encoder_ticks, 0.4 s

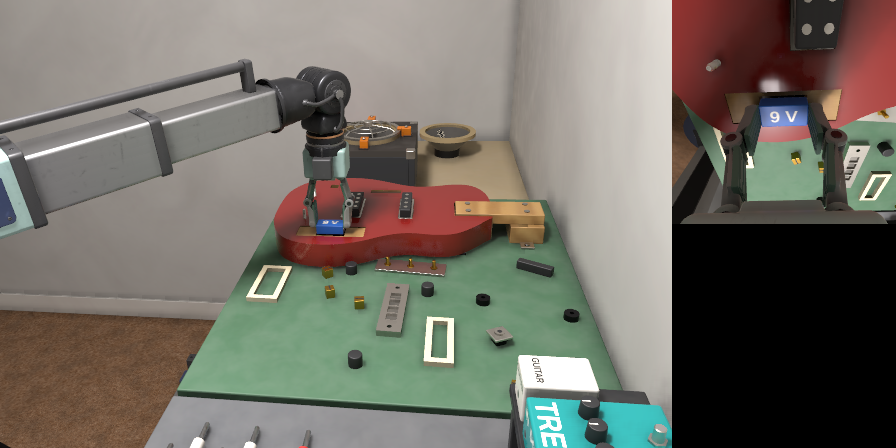R joints 43 93 148 164 0 -93 -43, 612 -528 76, 0 0 -100, 0 -100 0, 47. Torso joints 621. Base. Camera -322 -708 526, 88 16 -44, 16 -99 -5
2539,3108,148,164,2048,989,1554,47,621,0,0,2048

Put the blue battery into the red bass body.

2540,3098,147,164,2048,999,1554,37,621,0,0,2048
